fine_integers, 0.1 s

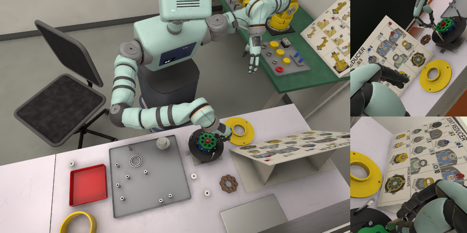R 632 -48 141, 1 0 -100, 64 77 1, 3, tips 13 31 104, 20 46 105, 5 47 105. L 419 210 241, 0 0 -100, -94 33 0, 81, tips 13 10 103, 18 -89 104, 3 -90 105. Base. Camera 827 -345 832, -45 23 -86, 45 90 1
63171,-4817,14131,10724,29442,53,276,1271,3117,10394,1964,4584,10520,526,4723,10507,41916,21039,24106,-18116,25655,-81,8060,1275,1032,10332,1781,-8902,10426,343,-8951,10525,0,0,0

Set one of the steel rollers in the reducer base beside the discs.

63212,-4746,13342,10573,29035,469,0,1388,4386,9935,1840,3953,10302,468,4090,10194,41922,21018,24100,-18111,25652,-69,8060,1275,1032,10332,1781,-8902,10426,343,-8951,10525,4,6,0
